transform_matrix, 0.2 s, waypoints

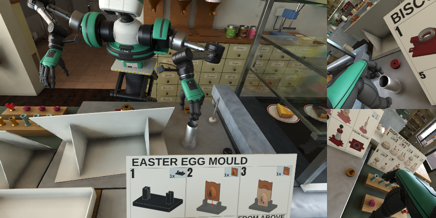R 457 -220 175, 0 0 -100, 100 0 0, 96, tips 15 -12 123, 21 106 124, 4 106 125, -13 107 122, -28 104 102. L 548 398 158, -1 1 -100, -81 -59 1, 62, tips 15 -8 124, 24 -85 125, 6 -85 125, -10 -41 66, -21 -39 60. Base. Camera 1132 378 607, -79 -11 -60, -17 98 5
right matrix: 0.000 1.000 0.001 0.457 1.000 0.000 0.002 -0.220 0.002 0.001 -1.000 0.175; gripper: 0.096; thumb: 0.015 -0.012 0.123; index: 0.021 0.106 0.124; middle: 0.004 0.106 0.125; ring: -0.013 0.107 0.122; little: -0.028 0.104 0.102
left matrix: 0.586 -0.810 -0.012 0.548 -0.810 -0.586 0.007 0.398 -0.013 0.005 -1.000 0.158; gripper: 0.062; thumb: 0.015 -0.008 0.124; index: 0.024 -0.085 0.125; middle: 0.006 -0.085 0.125; ring: -0.010 -0.041 0.066; little: -0.021 -0.039 0.060
base: 0.000 0.000 0.000

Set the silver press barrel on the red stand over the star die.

right matrix: 0.000 1.000 0.001 0.457 1.000 0.000 0.001 -0.220 0.001 0.001 -1.000 0.175
left matrix: 0.614 -0.789 0.000 0.558 -0.789 -0.614 0.007 0.421 -0.006 -0.005 -1.000 0.148; index: 0.024 -0.086 0.125; ring: -0.010 -0.041 0.065; little: -0.022 -0.039 0.059
